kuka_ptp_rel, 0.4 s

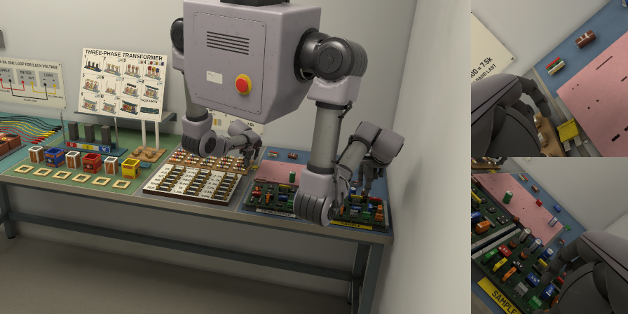R joints -14 2 128 22 -82 -31, 368 -214 156, 1 0 -100, 82 58 1, 18, tips 15 23 124, 23 70 125, 5 43 74, -11 40 66, -27 38 60. L joints 3 3 75 -14 -39 27, 506 332 14, 8 2 -100, -95 -31 -8, 30, tips 15 -16 108, 24 -77 110, 5 -44 74, -11 -40 66, -27 -38 60. Torso joints 607. Base. Camera -911 -658 844, 72 55 -42, 61 -79 3

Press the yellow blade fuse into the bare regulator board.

R: PTP_REL {A1 -0.11, A2 -0.11, A3 0.04, A4 -0.06, A5 0.01, A6 -0.07}
R: GRIP(18.4)
L: PTP_REL {A1 3.02, A2 -0.99, A3 -9.14, A4 -3.82, A5 5.75, A6 3.46}
